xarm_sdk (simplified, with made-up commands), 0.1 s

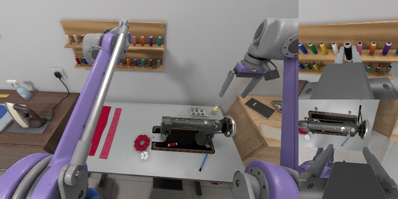R 442 -317 433, 0 0 -100, 0 -100 0, 80. L 697 173 566, 96 12 -25, 12 -99 1, 17. Camera 39 6 795, 69 5 -72, 7 -100 0
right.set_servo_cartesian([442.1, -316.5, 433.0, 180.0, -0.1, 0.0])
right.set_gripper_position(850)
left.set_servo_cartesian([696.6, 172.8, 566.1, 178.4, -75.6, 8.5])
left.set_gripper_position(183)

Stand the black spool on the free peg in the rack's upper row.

right.set_servo_cartesian([442.5, -316.7, 432.8, 180.0, 0.0, 0.0])
left.set_servo_cartesian([737.8, 185.5, 573.0, 180.5, -76.1, 7.4])
left.set_gripper_position(0)
